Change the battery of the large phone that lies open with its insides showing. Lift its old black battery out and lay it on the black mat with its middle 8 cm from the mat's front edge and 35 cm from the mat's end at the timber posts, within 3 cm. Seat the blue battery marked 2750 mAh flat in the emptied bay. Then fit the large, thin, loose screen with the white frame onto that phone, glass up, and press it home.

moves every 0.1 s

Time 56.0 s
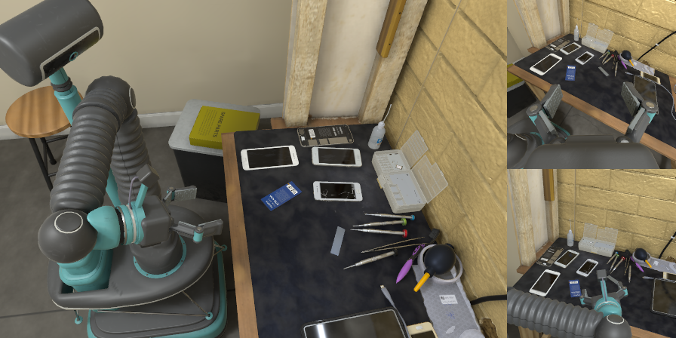C551 R481644345583535544553479418096e422638415

R500500500500500500460
R504501500500499502460
R510503501501497505460
R521506501503493512500
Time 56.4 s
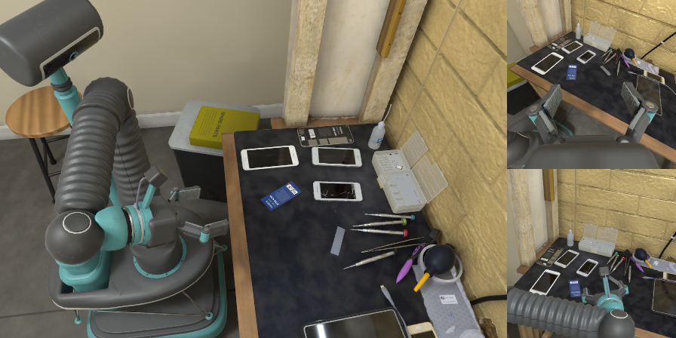C551 R484645346579539547557483419094e421638413

R534510501504490520500
R543513501502490524460
R545513502500492524460
R547514502498495524472
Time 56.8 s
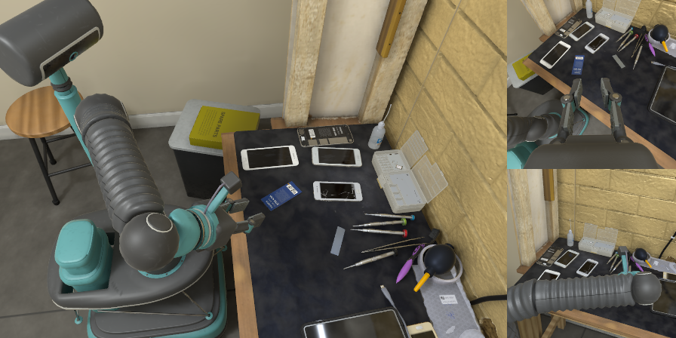C551 R502650346554562557569507428029e422636396

R549516501495498524500
R550518501493500522500
R548518501492502520500
R548519500490505518500
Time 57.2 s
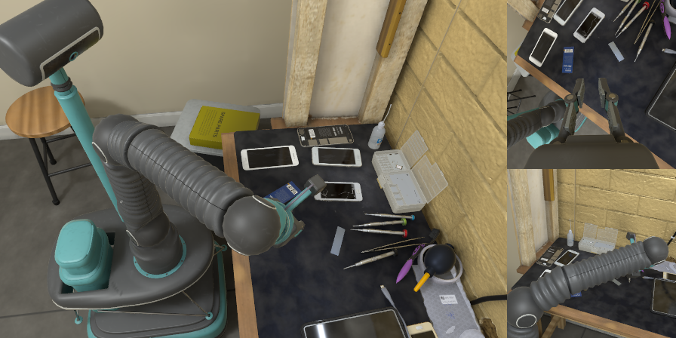C551 R523658347531581549564521426024e435637382

R549520500488508516500
R548521500488509515500
R546521500488509513500
R546522500487511511500
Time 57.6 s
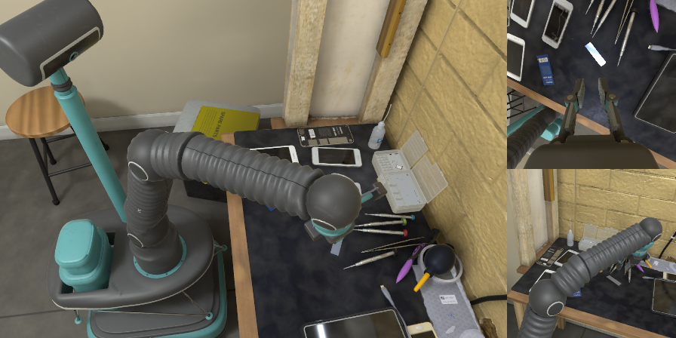C551 R541666347518593533551520416024e452641375

R547523500485512509500
R547523500485512507500
R543523500487512505500
R536523498489510503500
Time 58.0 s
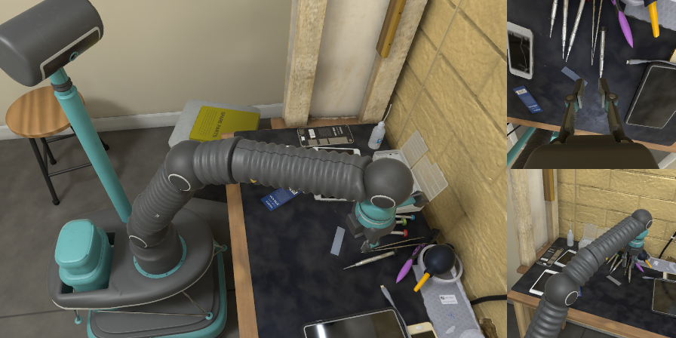C551 R561675347510599510533507406024e470648374

R528524495492507502500
R519520495496504501500
R510514495
R503507497
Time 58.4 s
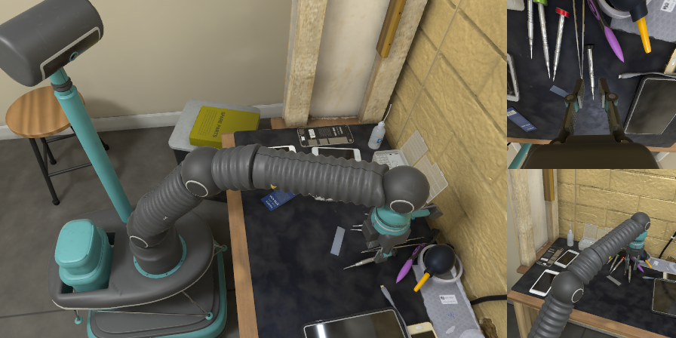C551 R570684345508600503526500404024e477652374

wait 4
R500500500
hold
hold
R497502499500500500497
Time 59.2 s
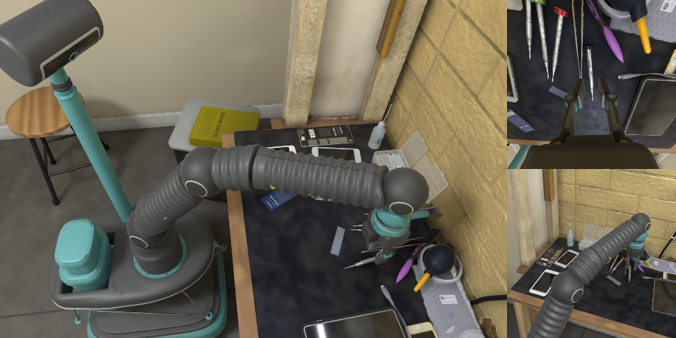C551 R570685345508600503526500404024e477652374

R493504499
R488507498500501500500
R485510496500502500500
R485512496
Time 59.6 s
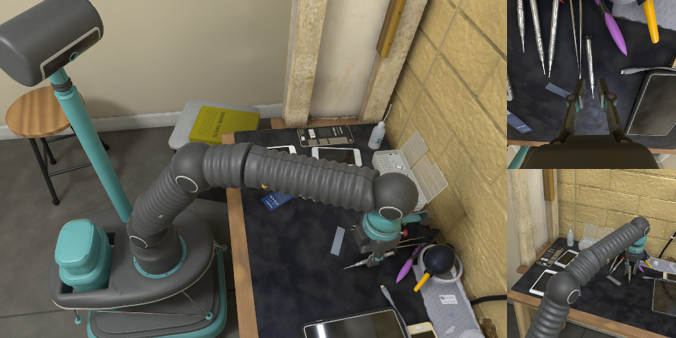C551 R566688343508600502525500403021e472649375

R488512498500501500500
R493511499
R497510498
R500508497
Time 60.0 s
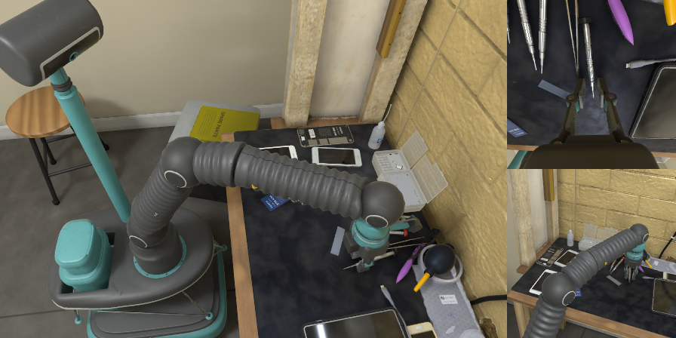C551 R562692343508600502524500403021e468646376

R502505496
R506502497
R509501498
R512500501
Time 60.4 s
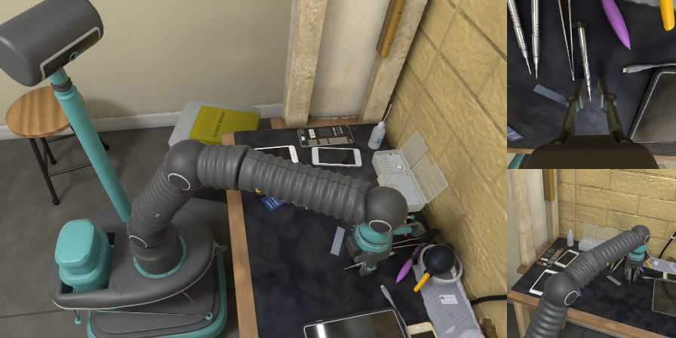C551 R564694341508600502524500403021e470648375

R514500503
R513501504
R510502503500500500479
R506503502
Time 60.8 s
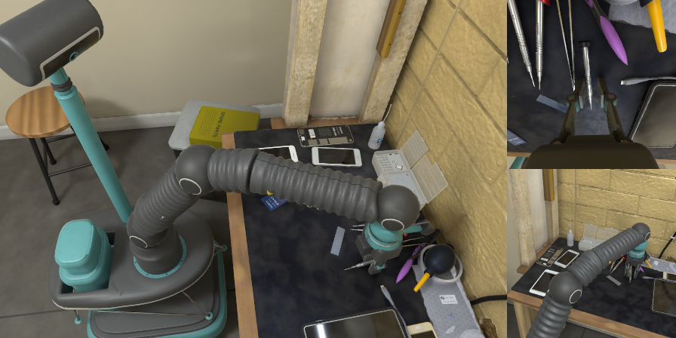C551 R570695343508600502524500403021e475651374

R503502501
hold
hold
hold
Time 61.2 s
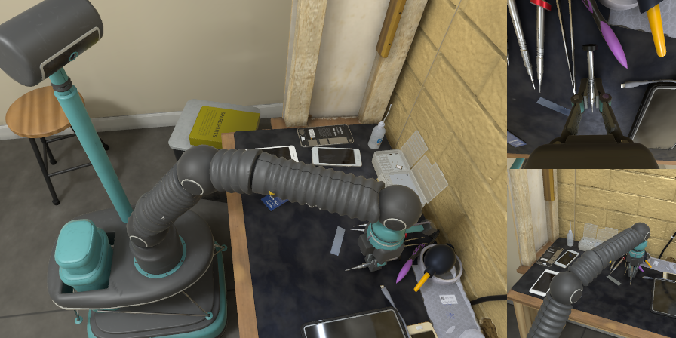C551 R570695343508600502524500403008e476651374

hold
hold
hold
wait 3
R500497499
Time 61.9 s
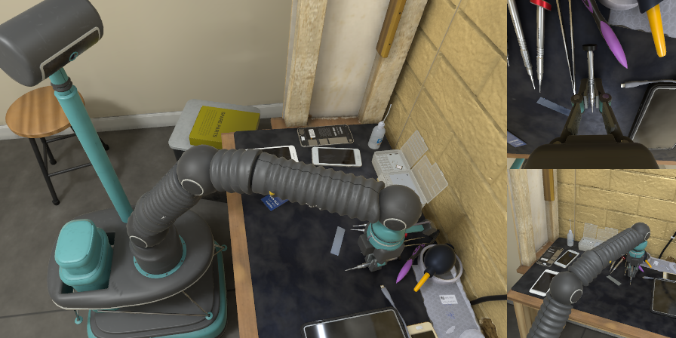C551 R570695343508600502524500403008e476651374

R500492499
R500484500500499499500
R500479504502498499500
R497478518506493498500
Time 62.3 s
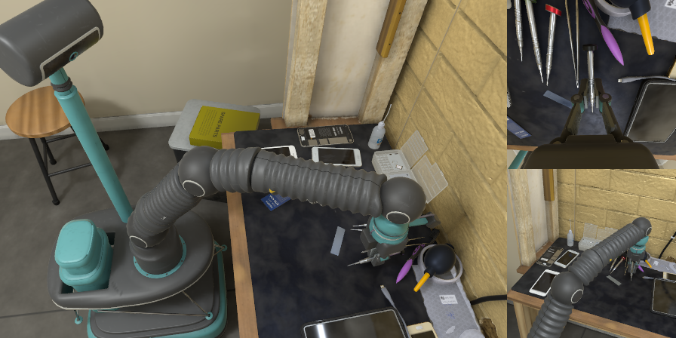C551 R570688344509599505527502404008e476651373

R494481533509487497500
R490482545512483496500
R489485550515482495500
R487485554516481494500
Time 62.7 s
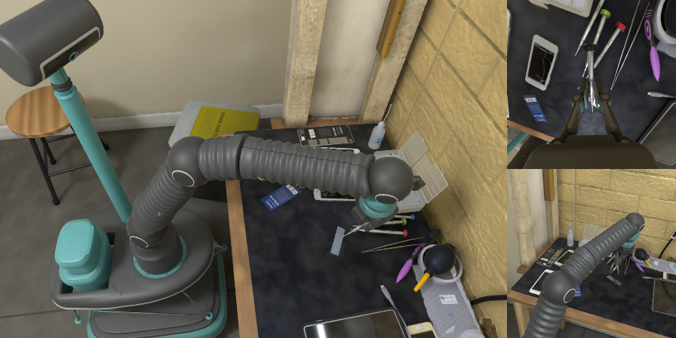C551 R566681363512596525550516415008e471648377

R486485556517480493500
R485485556518480492500
R484486554518480492500
R484487553518480492500
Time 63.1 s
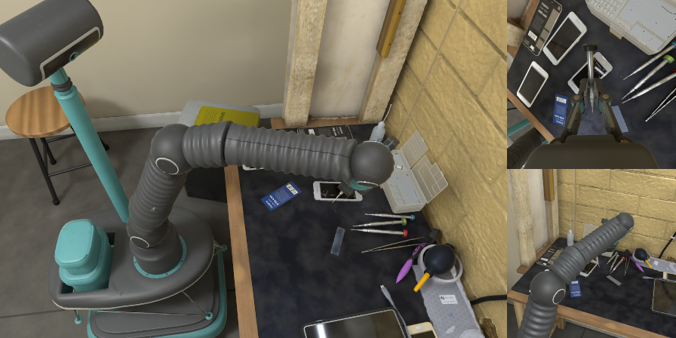C551 R560675387512585551575527439008e462643382

R484489551519481492500
R484490550519483492500
R485492548520484492500
R485494546520484493500
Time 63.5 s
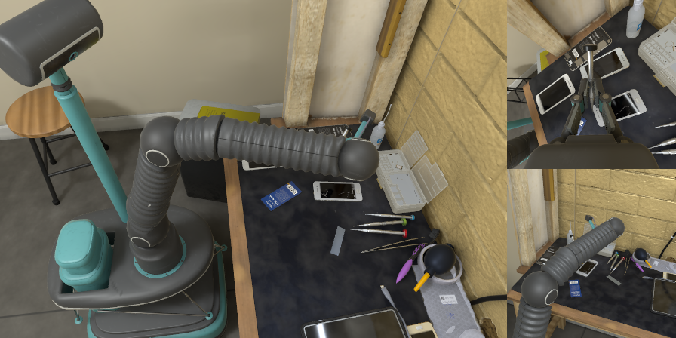C551 R554671406506569572589530464008e457641385

R486497545521485493500
R486498543521487494500
R487500542521489495500
R489502539521490495500
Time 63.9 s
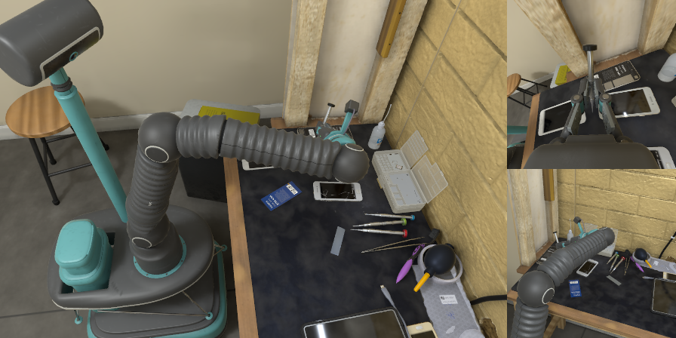C551 R548670426494542591596527494008e455640387

R490504537520492496500
R491507534519493497500
R492509532517495497500
R496513524512497498500
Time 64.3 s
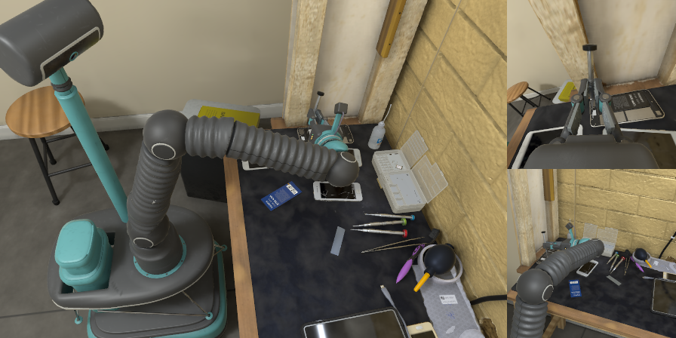C551 R544673441487517598597521509008e457641390

R498514515506498499500
R500513508
R500509504
R500504501500500500500
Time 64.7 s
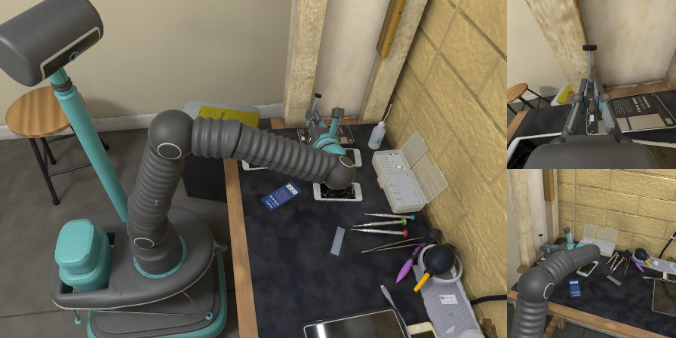C551 R544678444486514598597521511008e460642391

R500501500
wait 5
R500500501
R500501502
R501503503
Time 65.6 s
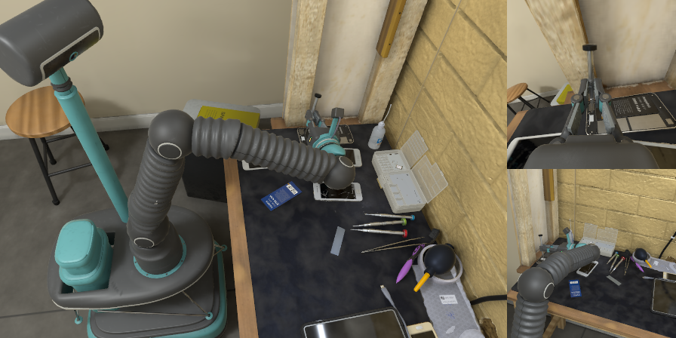C551 R544678444486514598597521511008e460642391

R501505503
R501505503
R501505502
R500504501
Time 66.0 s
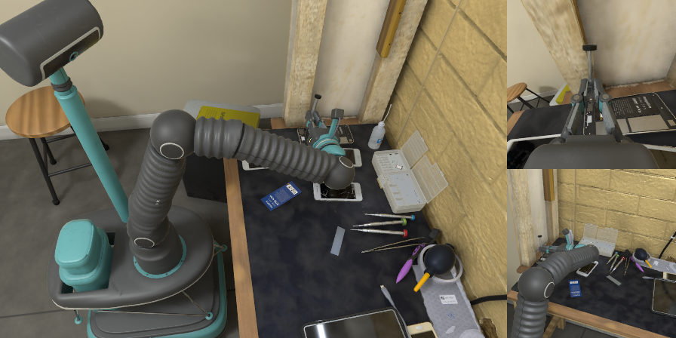C551 R544680446486514598597521511008e461642391

R500503500
R500502500
R500502500
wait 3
R501501500
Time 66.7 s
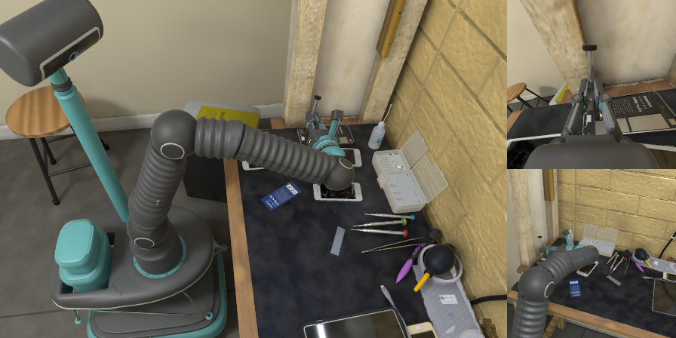C551 R544681446486514598597521511008e461642391

hold
R502501500
R502501500
R503501500
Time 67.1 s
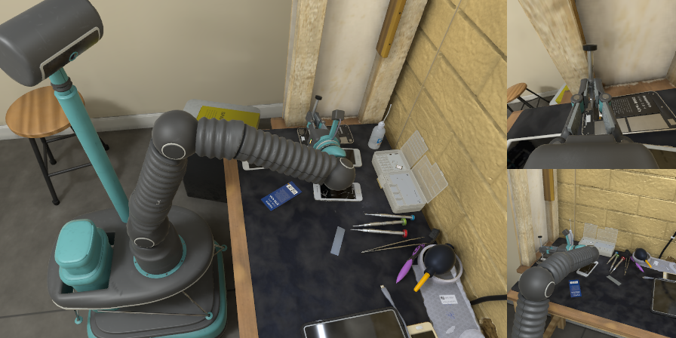C551 R545681446486514598597521511008e462642391

hold
R502501500500500498500
R499500500501500495500
R496500500501500491500
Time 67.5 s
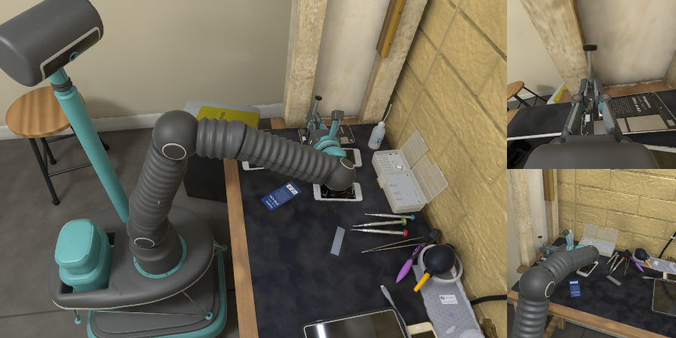C551 R545682446486514598598518511008e462643391

R493499499502499487500
R490500498502498484500
R489500498502498482500
R489501499501497482500
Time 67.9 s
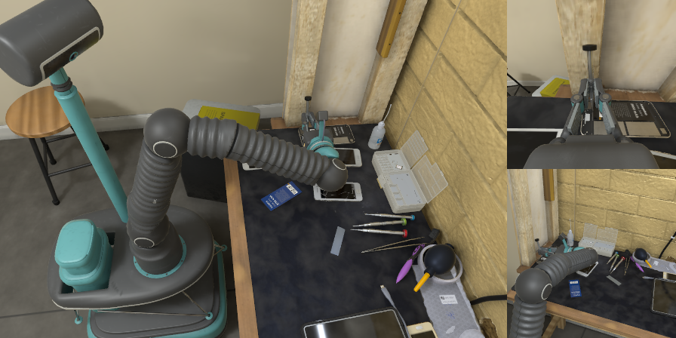C551 R541681445488514598599492513008e458641391

R489502499500496483500
R489502499500496483500
R489503499500495483500
R490504499500495483500
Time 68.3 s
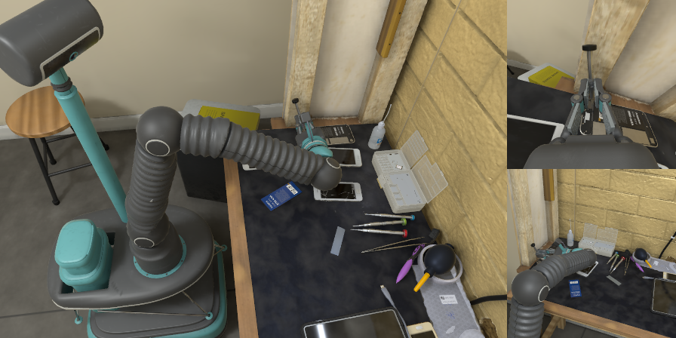C551 R536682445486517598592466519008e454640391

R490504499500495484500
R491505499500496485500
R495504499500497491500
R499502500500499499500
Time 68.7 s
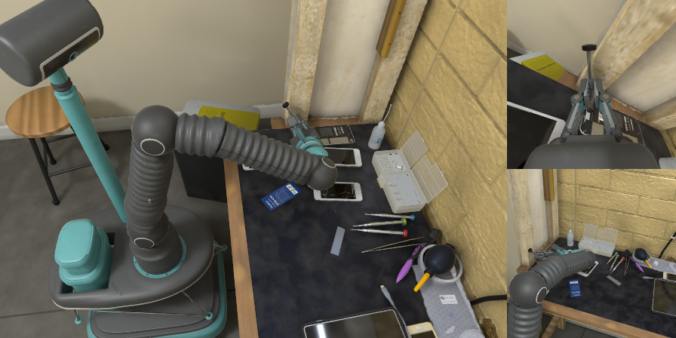C551 R534683444485519597583450523008e452639391

R503500501499501507500
R506498501499503513500
R509497501500504517500
R510497501500505519500
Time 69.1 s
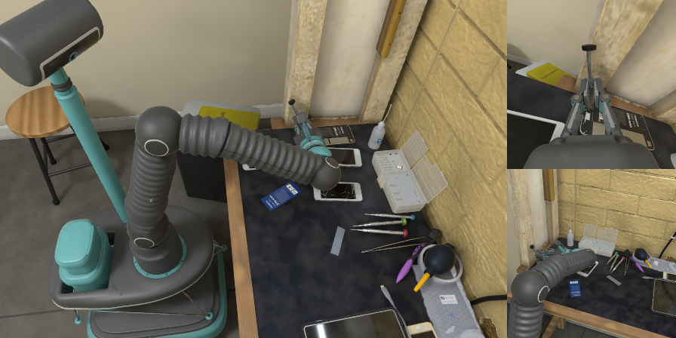C551 R536682445485518597590463521008e453640391

R510498501499505519500
R509499501499504517500
R506499501500503511500
R502500500500501504500
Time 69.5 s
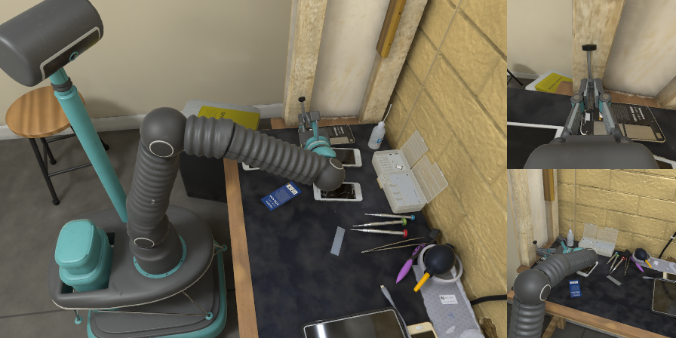C551 R539682445487515598597483516008e456640391

R497501500500499495500
R492502500500497487500
R490503500499496483500
R490504499499495483500
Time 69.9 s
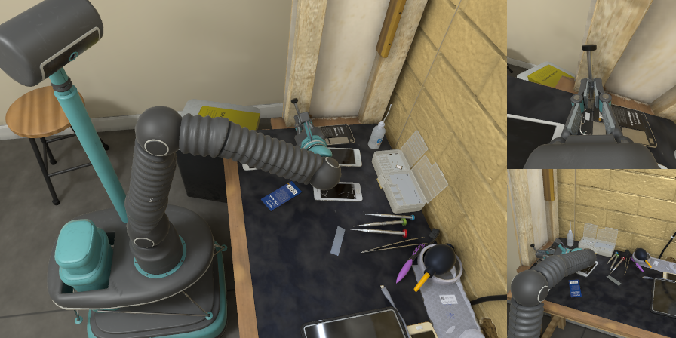C551 R536682445486518597592465519008e453640391

R491505499500495483500
R491505499500495483500
R491506499500496483500
R492507499500496483500
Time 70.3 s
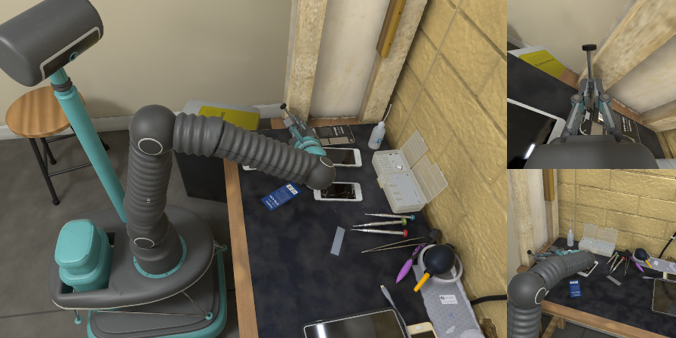C551 R532685444486521597577442524008e450639391

R493506499500496486500
R495504499499497489500
R497502499499498492500
R499500499499498493500
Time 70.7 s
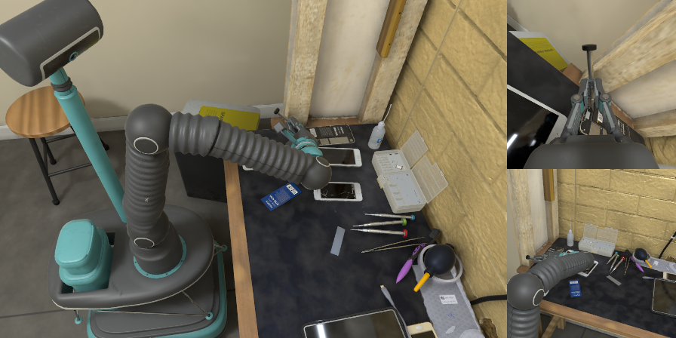C551 R530686444485525596566430528008e448638391

R500499500499498493500
R499499500500499492500
R499499500500499492500
R500499500500499494500
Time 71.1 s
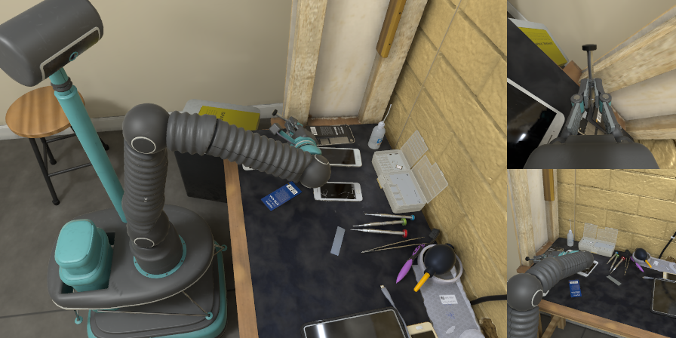C551 R530686444486527595557424530008e447638391

hold
R500500500
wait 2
R501498500
R502495500
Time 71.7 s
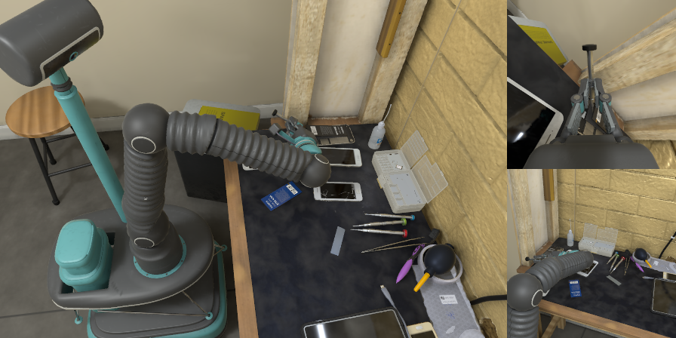C551 R530686444486527595556423530008e447638392

R503492500
R504490500
R504490498
R503492495
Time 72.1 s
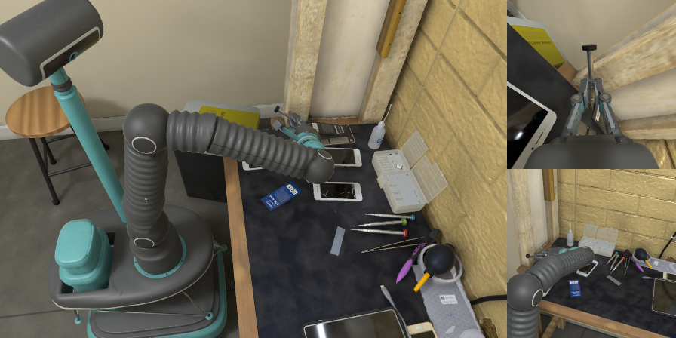C551 R532682444486527595556423530008e447638391

R502494491
R501497487
R502499485
R502500485
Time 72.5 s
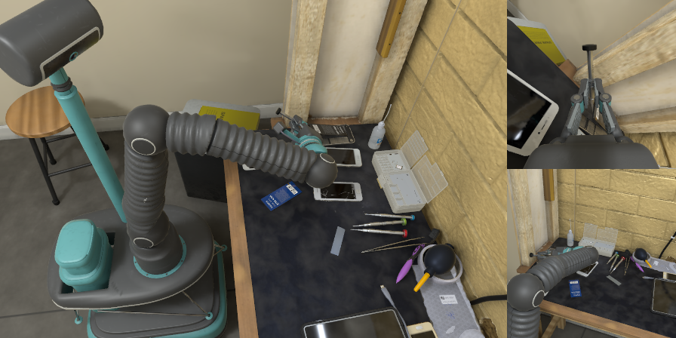C551 R533680440487527595556423530008e448638390

R502501486
R503501486
R502504489
R500507493
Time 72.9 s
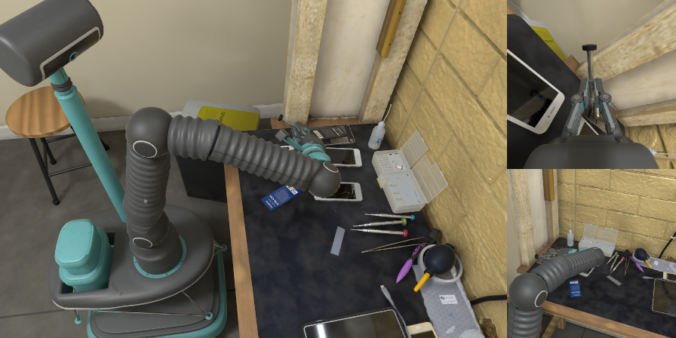C551 R534681433486527595556423530008e449639389

R498509497
R496510499
R496509500
R496507500
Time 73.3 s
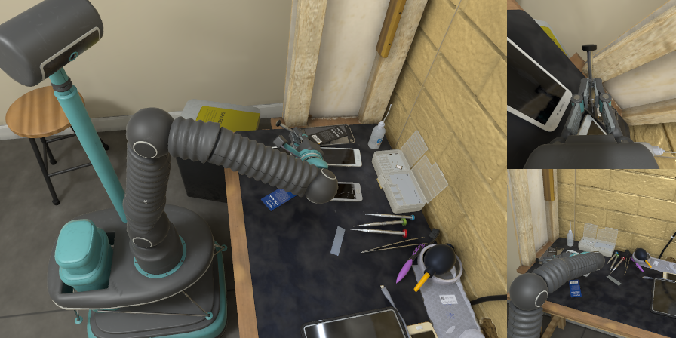C551 R532685432486527595556423530008e449639389

R496505499
R495503499
R495500499
R494496499500500501500
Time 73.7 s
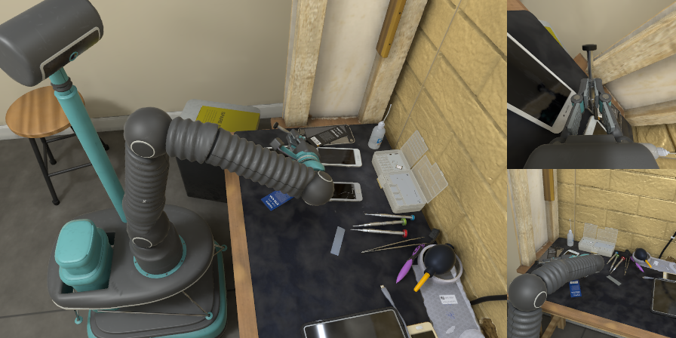C551 R530686432486527595556423530008e448638389

R494490498500501504500
R494485497500501506500
R495486497500501505500
R497490498501500503500
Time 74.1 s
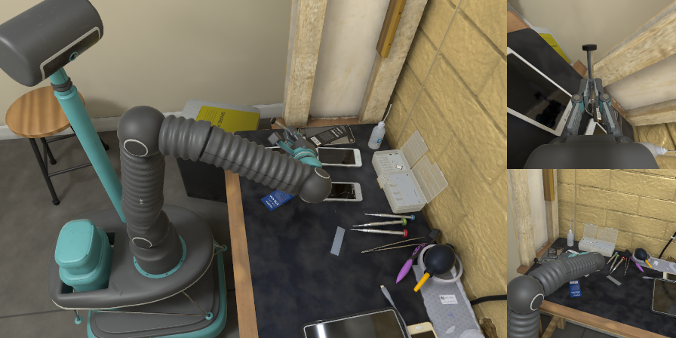C551 R528681431486526595562427529008e445638389

R499494499501500502500
hold
hold
hold
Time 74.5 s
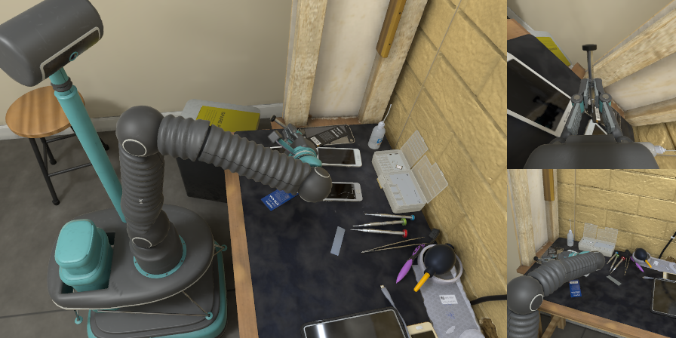C551 R528680431486525596563428529008e445638389

R503499494497502503500
R506496486493504506500
R511493475487508510500
R516492467483511514500
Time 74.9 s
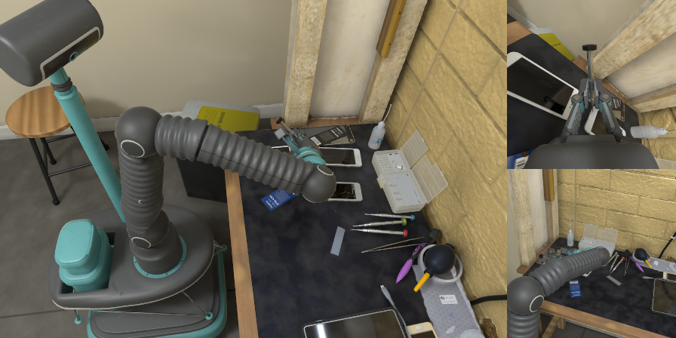C551 R530678425489534593571437531008e444638388

R518492462481514516500
R518492462481516516500
R517493464482517515500
R517494465484518515500
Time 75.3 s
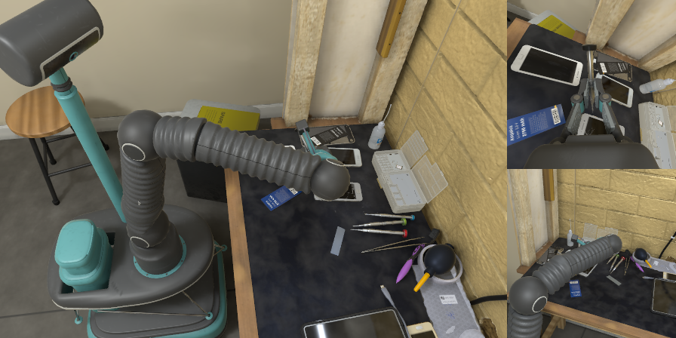C551 R539675407499559581591467525008e446638386

R517495465485519515500
R517497464485521515500
R517499464485522515500
R517499464486523514500
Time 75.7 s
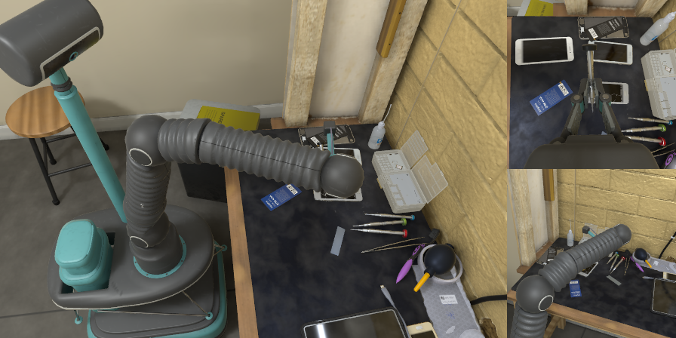C551 R546673391507576565600492499008e450639384

R517500464486523513500
R517502465487524513500
R517504465488525513500
R516506465488525512500
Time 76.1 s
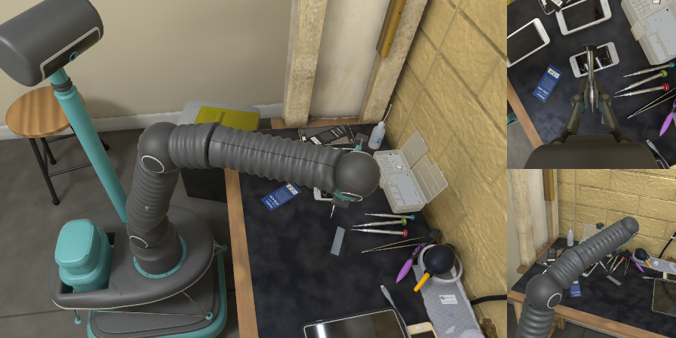C551 R553674376511588547593508464008e456641381

R516507465488526511500
R516507465489526510500
R515508467490526509500
R514509468490525508500
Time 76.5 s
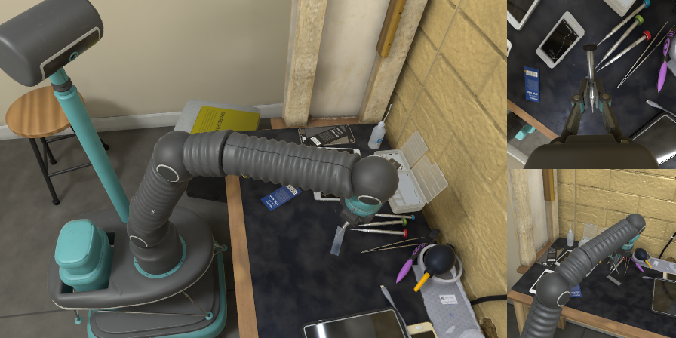C551 R560677361512595528571512430008e464644378

R515509468490525507500
R516511466490526506500
R515512467490526505500
R514513470490525505500
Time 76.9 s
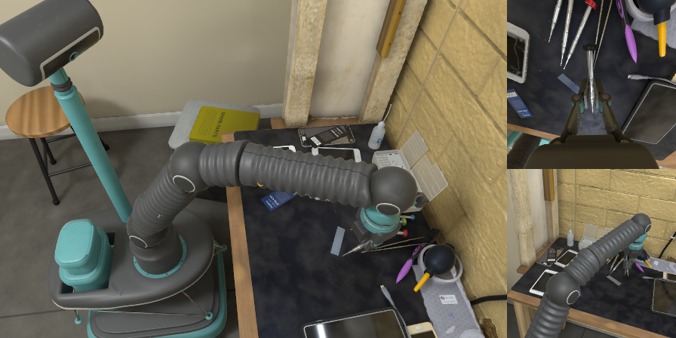C551 R566682347510599510538505408008e472649374

R513516477492519503500
R511520485495511502500
R508522492498505501500
R506522497
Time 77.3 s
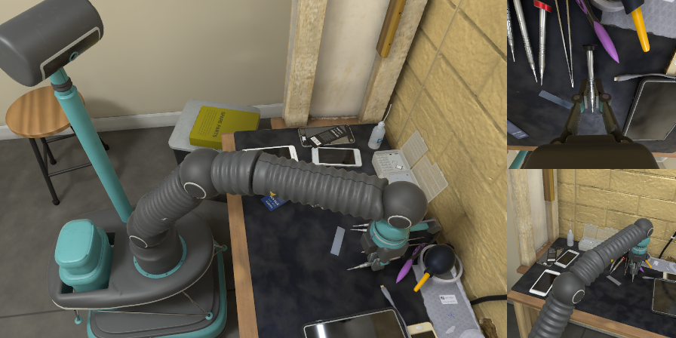C551 R570691341508600502524500403008e477652373

R503515499
R501509500500500499512
R501505500
R500502500
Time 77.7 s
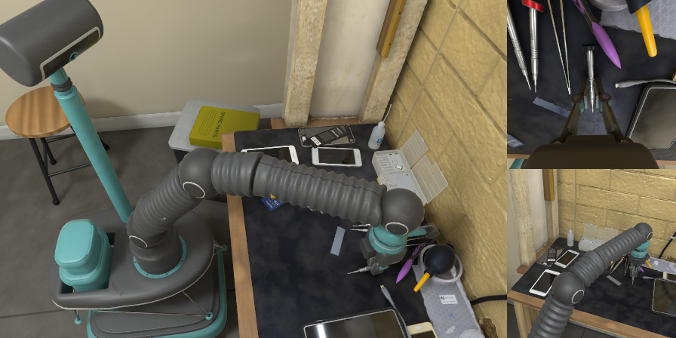C551 R571695341509600502524500403008e476652373

hold
hold
hold
hold
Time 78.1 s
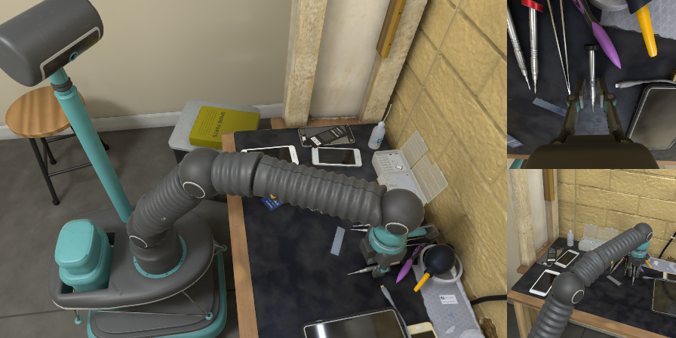C551 R571695341509600502524500403020e476652373

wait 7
R500496500
R500492500
R499485502
R499480506500499499536
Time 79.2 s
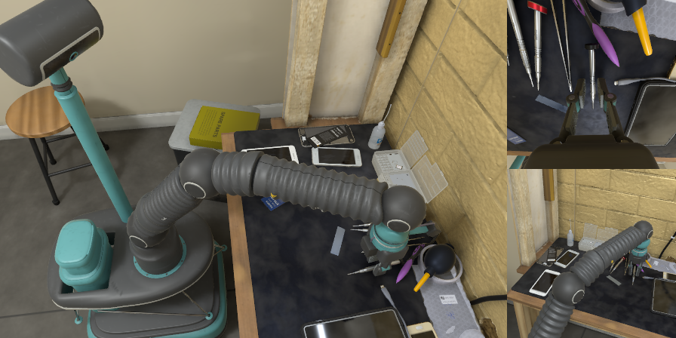C551 R571691341509600502524500403020e477652373

R497480517499498497500
R495483529499498494500
R492487541500497491500
R491490549500497489500
